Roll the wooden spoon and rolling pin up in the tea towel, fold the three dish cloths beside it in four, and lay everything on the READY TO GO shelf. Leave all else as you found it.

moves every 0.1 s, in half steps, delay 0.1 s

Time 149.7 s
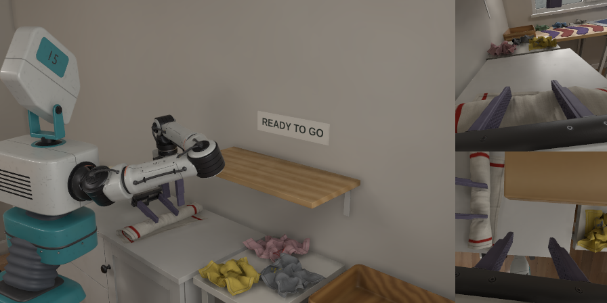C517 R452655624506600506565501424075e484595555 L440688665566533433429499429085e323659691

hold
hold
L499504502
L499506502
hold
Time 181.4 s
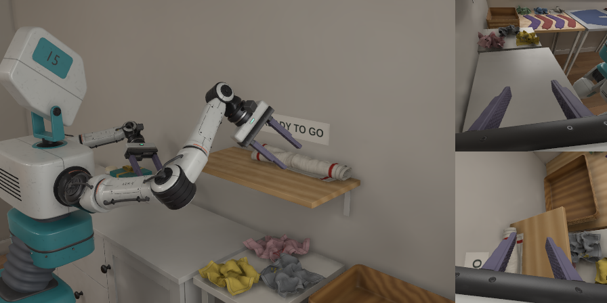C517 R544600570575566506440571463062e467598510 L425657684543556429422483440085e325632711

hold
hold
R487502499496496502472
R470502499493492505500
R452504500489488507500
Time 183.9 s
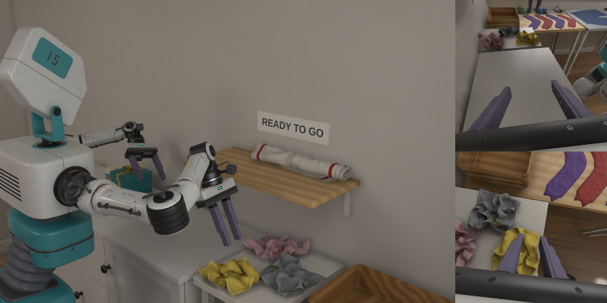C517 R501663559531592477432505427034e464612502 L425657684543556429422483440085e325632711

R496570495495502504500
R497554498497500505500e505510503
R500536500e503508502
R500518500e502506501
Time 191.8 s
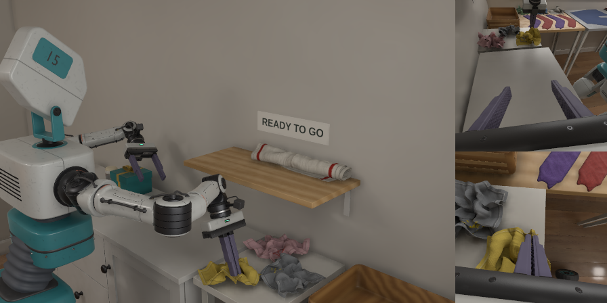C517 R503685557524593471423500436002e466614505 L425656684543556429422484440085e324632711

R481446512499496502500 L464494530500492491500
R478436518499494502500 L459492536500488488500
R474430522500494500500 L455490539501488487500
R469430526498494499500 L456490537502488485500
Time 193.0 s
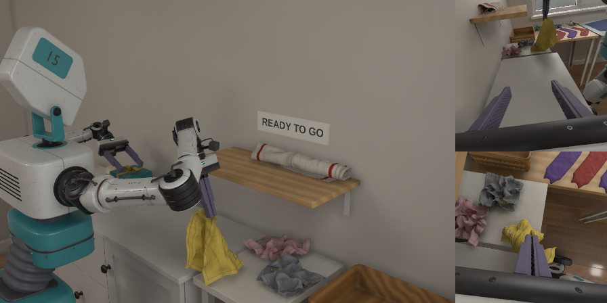C517 R485645576526595482431504428002e470601516 L400650704565541436430498428085e294633707

R456448553510496503500e487430527 L468490521495502493500
R456450553511496504500e482434527 L471490518495500493500
R455454555511498504500e488446530 L474490517495500493500
R454458557511498504500e491456536 L473492515495502493500
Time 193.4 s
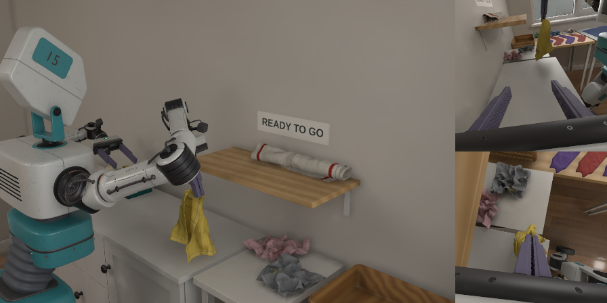C517 R475634587524597489433508426002e468586522 L393648708567534434430499429085e290632706

R454462557510496503500 L476492514495500493500
R454466557510498503500 L479492513494500494500
R454468557510498503500 L480494511496500495500
R457470559511500504500 L482496508496502495500
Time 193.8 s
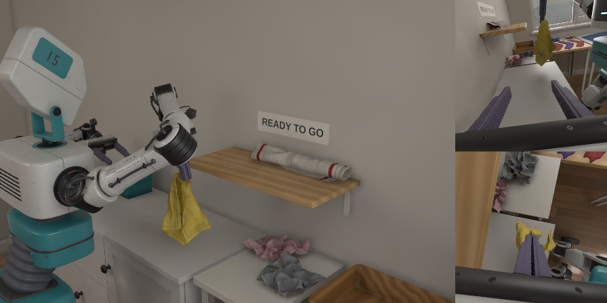C517 R465625600522598496434512426002e466577531 L388646712568528433430500429085e288633705

R457472559511500504500 L481496510
R457474563510500503500 L482494508497500498500
R457474563510502503500 L483494509498500496500
R458474566511502504500e480470544 L483496509496500495500
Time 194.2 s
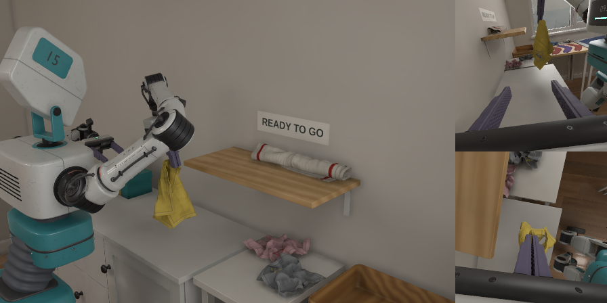C517 R456619613519598503433516427002e464570541 L384645714569525432429500429085e287632705

R460474567511500504500e477470544 L483496509
R459476571510500503500 L484496507497500498500
R458478573510500503500 L484494507498500496500
R458480573511500504500 L485496505496500495500
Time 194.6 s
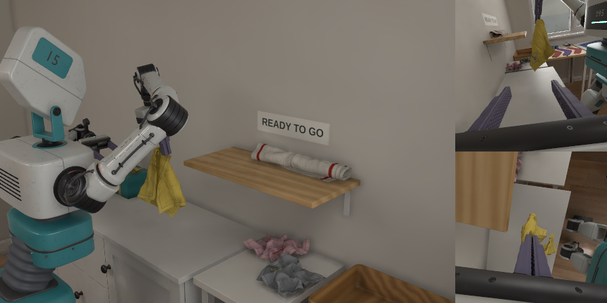C517 R446613628517598510432519429002e459564552 L380644716569521431429500429085e286632704

R460482574511502504500 L486496504
R462486575511502504500 L489496503497500498500
R461488577512500502500 L489496503495500497500
R462490570511500501500 L492498502
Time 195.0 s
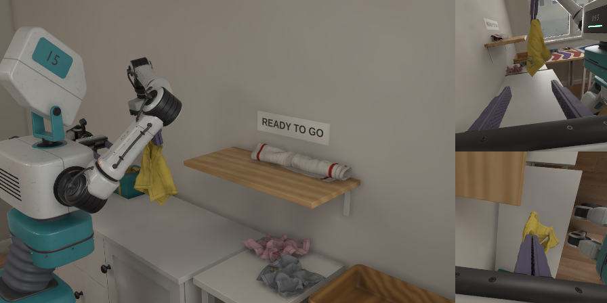C517 R438609644514598517431522431002e454561564 L377643717570517431430500429085e285632704

R468492560508500502500 L494498499499500497500
R478496547506500501500 L497498498499500497500
R484498532506500501500
R491498516 L500500500498500499500
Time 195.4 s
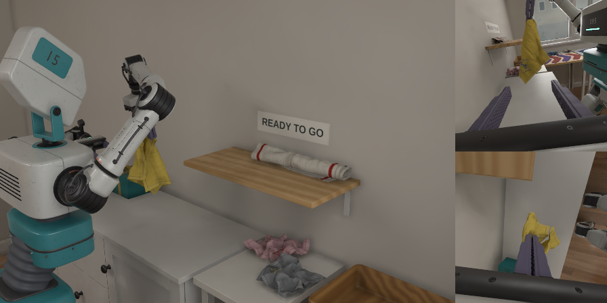C517 R431607658513597523430525433002e449560574 L376643717570515430430500429085e284632703

hold
hold
hold
hold
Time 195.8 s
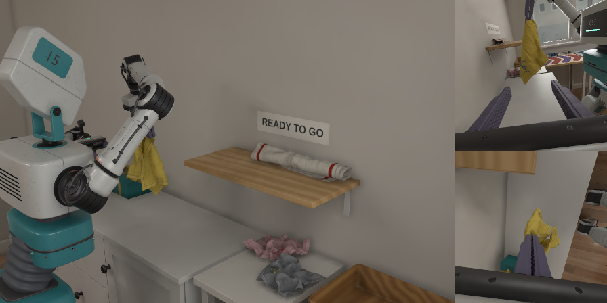C517 R430607660512596524430526433002e448560575 L376643717570514430430500429085e284633703

hold
hold
hold
hold
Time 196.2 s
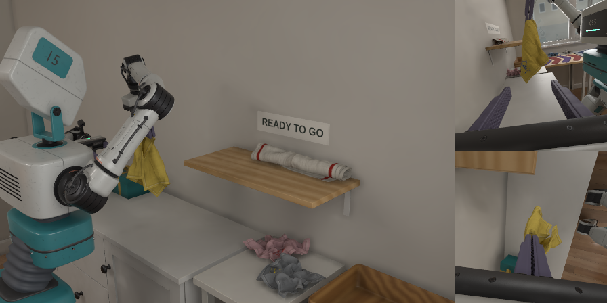C517 R430607660512596524430526433002e448560575 L376643717570514430430500429085e284633703

hold
hold
hold
hold
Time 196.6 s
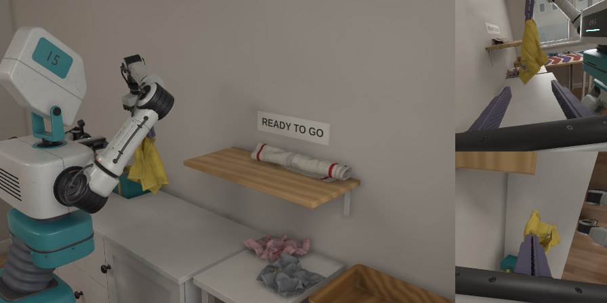C517 R430607660512596524430526433002e448560575 L376643717570514430430500429085e284633703

hold
hold
hold
hold
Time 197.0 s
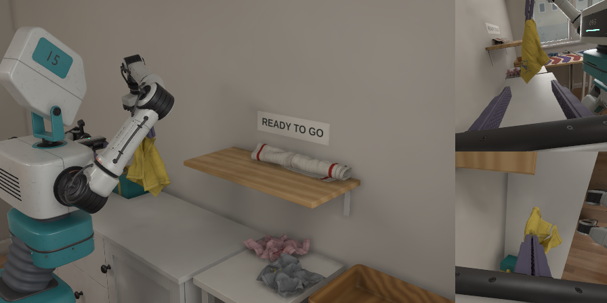C517 R430607660512596524430526433002e448560575 L376643717570514430430500429085e284633703

hold
hold
hold
hold
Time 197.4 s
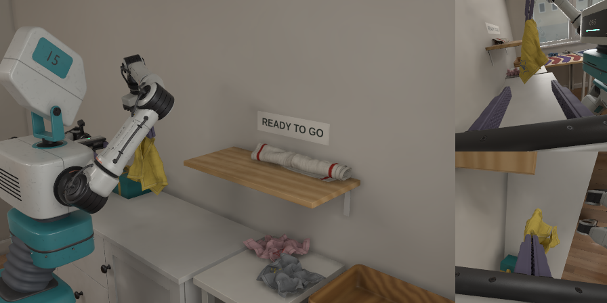C517 R430607660512596524430526433002e448560575 L376643717570514430430500429085e284633703

hold
hold
hold
hold
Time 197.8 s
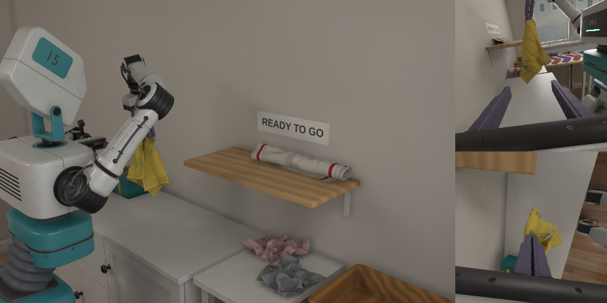C517 R430607660512596524430526433002e448560575 L376643717570514430430500429085e284633703

hold
hold
hold
hold
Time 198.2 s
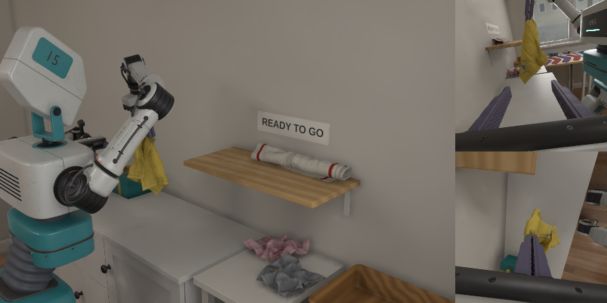C517 R430607660512596524430526433002e448560575 L376643717570514430430500429085e284633703

hold
hold
hold
hold
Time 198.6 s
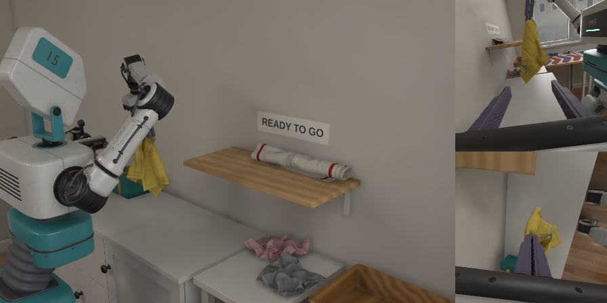C517 R430607660512596524430526433002e448560575 L376643717570514430430500429085e284633703

hold
hold
hold
hold
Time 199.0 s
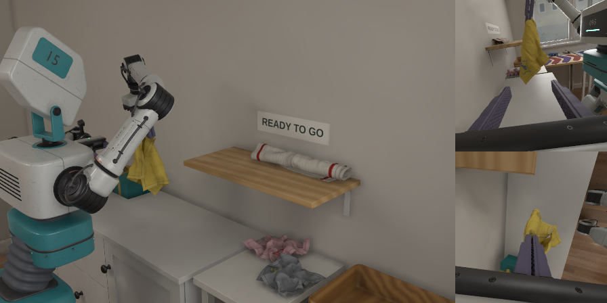C517 R430607660512596524430526433002e448560575 L376643717570514430430500429085e284633703

R501502498497500498500
R503502495494500494500
R504504493490498490500
R506506490486498485500
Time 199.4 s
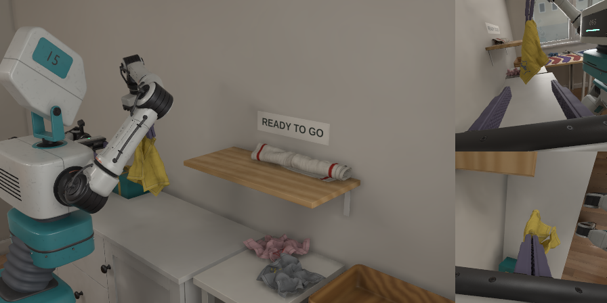C517 R430608659515597521431525432002e447560576 L376643717570514430430500429085e284633703

R505508487482498483500
R506506485480496482500
R507506483479496481500e459486520
R507508483479496481500e451482518
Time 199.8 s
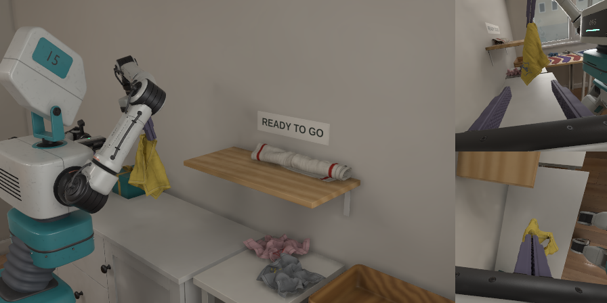C517 R431609656527596508436524427002e442558581 L376643717570514430430500429085e284633703

R506506485479496481500e455486518
R508506486480496479500e457488519
R508506486481496480500e455490518
R506504485480496482500e460494518
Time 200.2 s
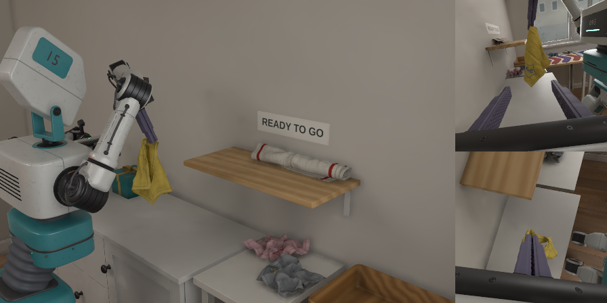C517 R433611653541591494442521422002e432555585 L376643717570514430430500429085e284633703

R506504485479496481500
R507504483479496481500
R506504485479496481500
R505504487480496482500
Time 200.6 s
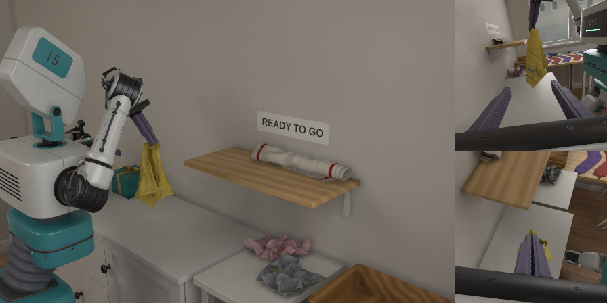C517 R434612649553583481447516417002e424555590 L376643717570514430430500429085e284633703

R507504488482496483500
R506504490484496484500
R502502492488498489500
R501500494491498492500
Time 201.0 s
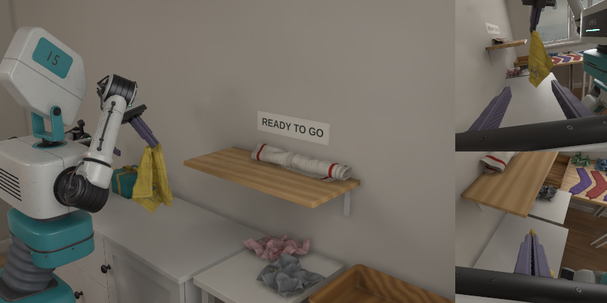C517 R435612647563572473451511414002e419556594 L376643717570514430430500429085e284633703

R502500497
hold
hold
hold
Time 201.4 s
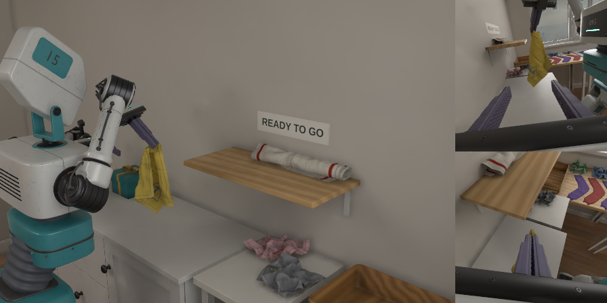C517 R436612646565570471451510413002e418556596 L376643717570514430430500429085e284633703

hold
hold
hold
hold
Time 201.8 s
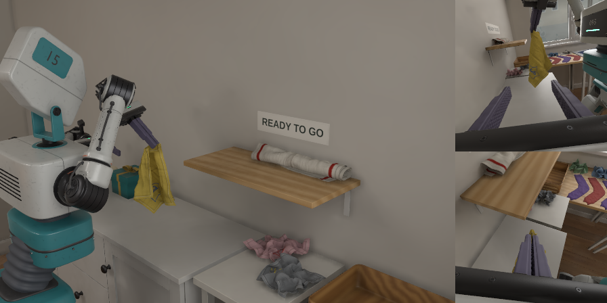C517 R436612646565570471451510413002e418556596 L376643717570514430430500429085e284633703

hold
hold
hold
hold
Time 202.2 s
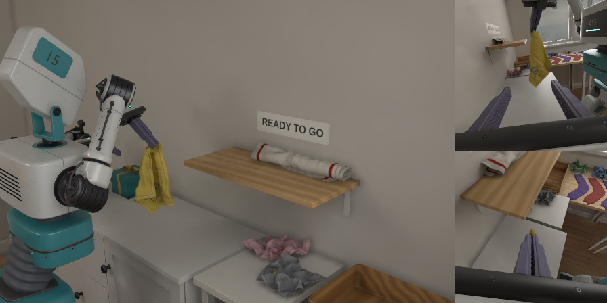C517 R436612646565570471451510413002e418556596 L376643717570514430430500429085e284633703

hold
hold
hold
hold
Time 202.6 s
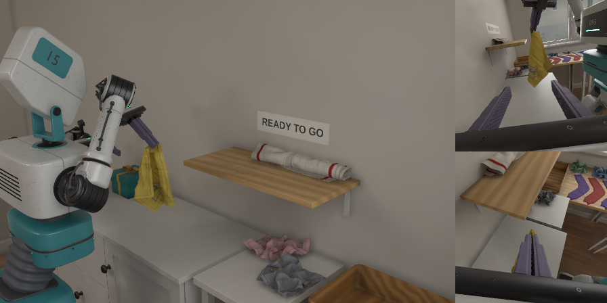C517 R436612646565570471451510413002e418556596 L376643717570514430430500429085e284633703

hold
hold
hold
hold
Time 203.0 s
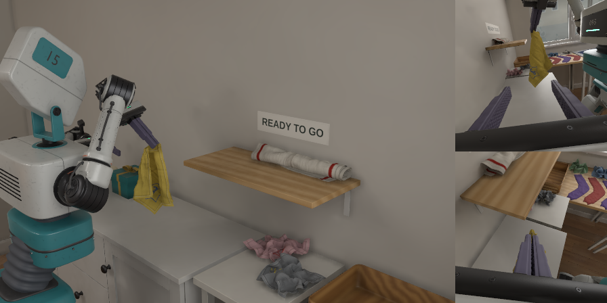C517 R436612646565570471451510413002e418556596 L376643717570514430430500429085e284633703

hold
hold
hold
hold
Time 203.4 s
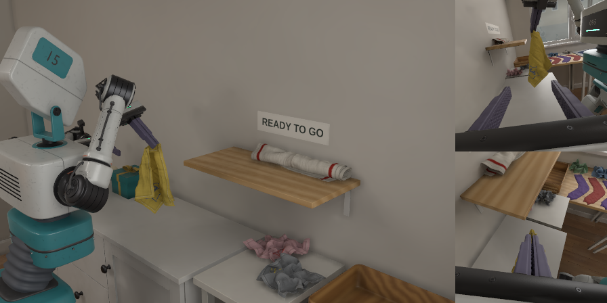C517 R436612646565570471451510413002e418556596 L376643717570514430430500429085e284633703

hold
hold
hold
hold
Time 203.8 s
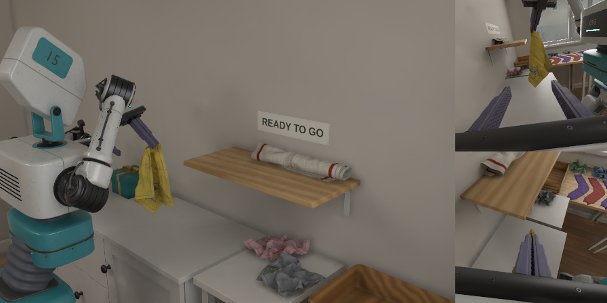C517 R436612646565570471451510413002e418556596 L376643717570514430430500429085e284633703

hold
hold
hold
hold
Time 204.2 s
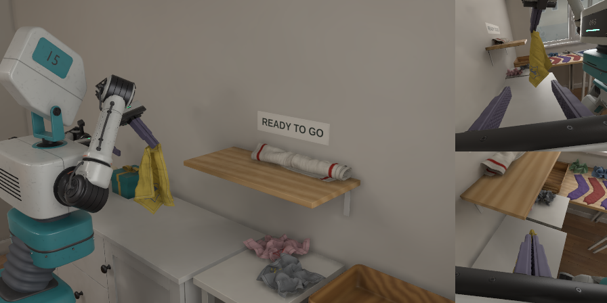C517 R436612646565570471451510413002e418556596 L376643717570514430430500429085e284633703

hold
hold
hold
hold
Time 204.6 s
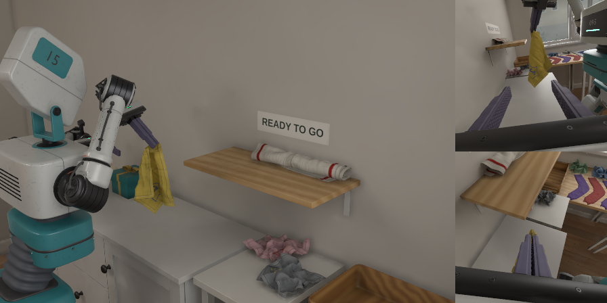C517 R436612646565570471451510413002e418556596 L376643717570514430430500429085e284633703

hold
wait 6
R499500506500496500500 L497502501502500501500
R497500517499490502500 L496502500502500504500
R494498527497482501500 L496504500506500506500
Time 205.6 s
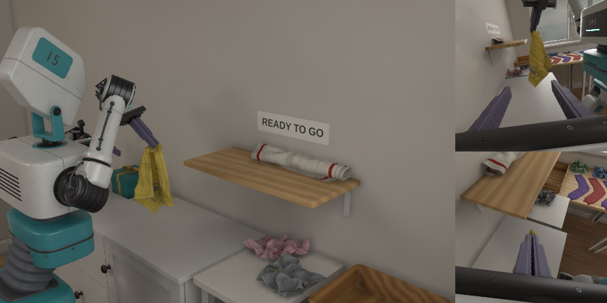C517 R436612646565570472452510413002e418556596 L376643717570514430430500429085e284633703

R493498533497476501500 L496506500508500507500
R492498539496470502500 L492506498509500508500
R490498545496468502500 L492506498510500510500
R489498547496466502500 L491508500510500510500
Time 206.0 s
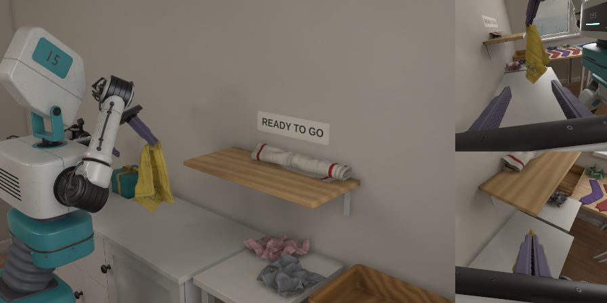C517 R434612653568571482468507406002e417557597 L374644716569522431430500429085e282631703

R491498548498466503500 L491508500510500510500
R492498546498466503500 L489508499512502511500
R493498544496466502500 L492508498512502511500
R493500544496466502500 L492508498510500510500
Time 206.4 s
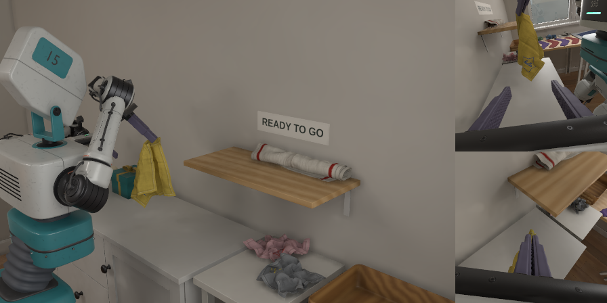C517 R432612664569572497492504400002e417558598 L372646716567533433429500429085e281629703

R490500545496468502500 L491508500510500510500
R491500543498468503500 L489506499510500510500
R494500543498466503500 L490506497510500510500
R495500541499466502500 L492506498508500509500
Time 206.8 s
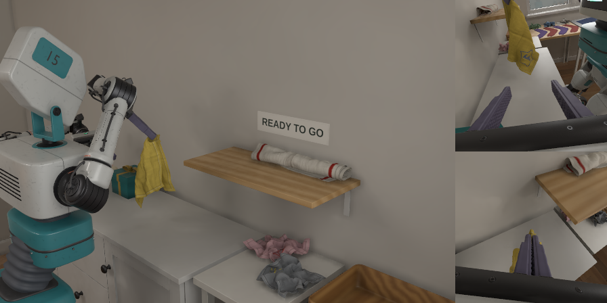C517 R430612673567573512517501401002e419559598 L370647716564543436429500429085e279627702

R494500543500466500500 L492506498508500509500
R494502543501466498500 L489506499508500509500
R495502541501466498500 L489506499508500507500
R495502541503466499500 L490506497508500507500
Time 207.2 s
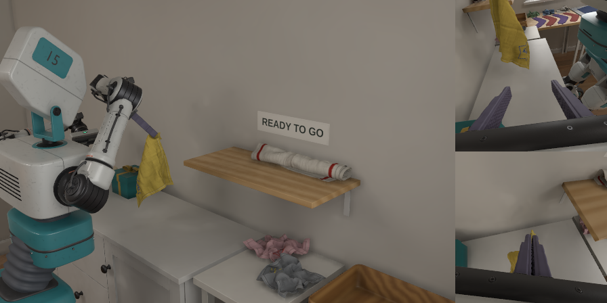C517 R429612683561574528541500409002e423559597 L368649716560552440429500429085e278625701

R496500539503466499500 L490506497507500508500
R496502539501466498500 L490504497507500508500
R496502539501466498500 L489504499508500507500
R494504538503466499500 L489504499509500508500
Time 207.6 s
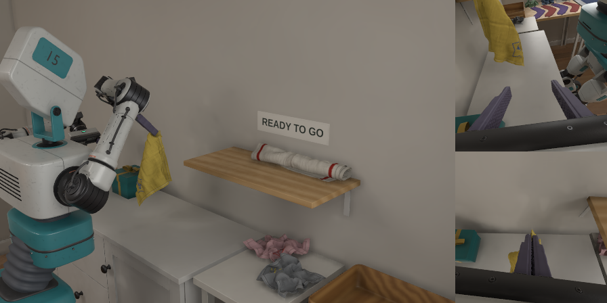C517 R429612691553573544563500422002e429561596 L366650715557559443429500429085e276624701

R497504537503466499500 L490504497508500509500
R497504537501468498500 L490506497507500508500
R496504539501468498500 L490506497508500507500
R496502539503466499500 L489506499508500507500
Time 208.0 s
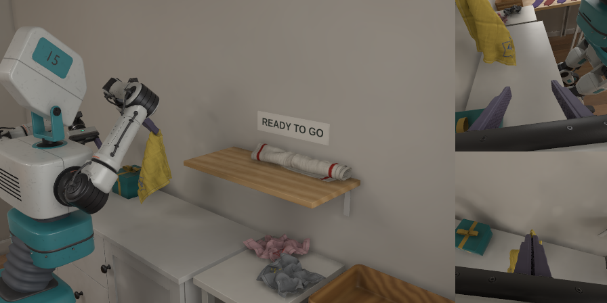C517 R428613700541572556580500441002e435564596 L364651714553566447429500429085e275623700

R497502537502466501500 L492504498507500508500
R497504537502466501500 L495506497507500508500
R497504537503466499500 L493506496509502508500
R494502538504466498500 L492506498509500508500
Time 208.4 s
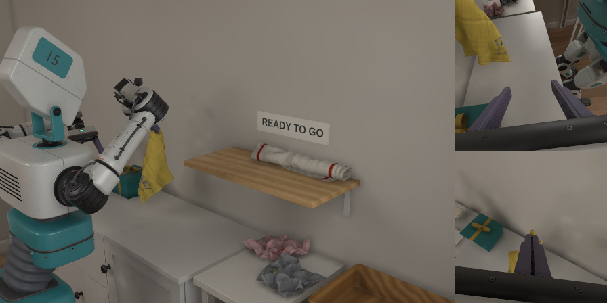C517 R427614708526571565593501463002e442569597 L362652714549572451429500429085e274622699

R494502538503466499500 L492506498507500508500
R496504539503466499500 L494508499507500508500
R498504540504466500500 L495508497508500509500
R498502540504466500500 L493508496508500509500
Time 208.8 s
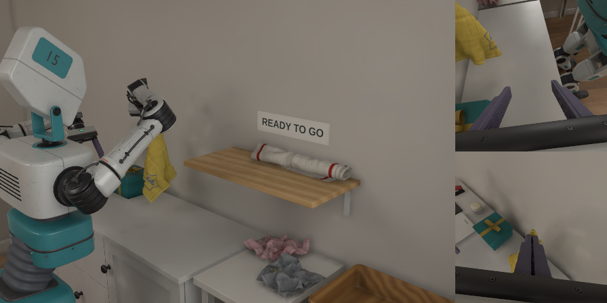C517 R426614717509570571599500488002e447577599 L361654713545577455429500429085e273621699

R498502540504468500500 L492508498509500508500
R498504536504470500500 L494508499508500507500
R498502531504474498500 L497506498506500506500
R501500523504480498500 L498504499504500505500
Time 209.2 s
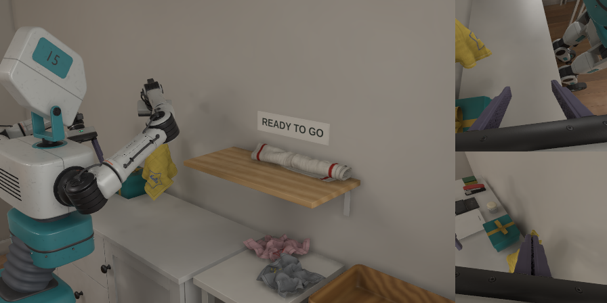C517 R426615725491568573599501512002e448586605 L359655713540583461429501429085e273620698

R498500515503486499500 L498504499502500504500
L498502499
R501500503
hold
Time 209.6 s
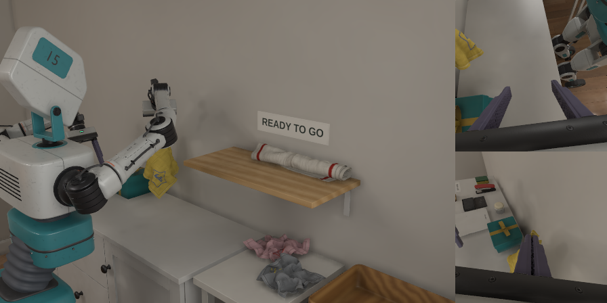C517 R426615729483567573597500522002e447590608 L359656713538585463429500429085e273621699

hold
hold
hold
hold
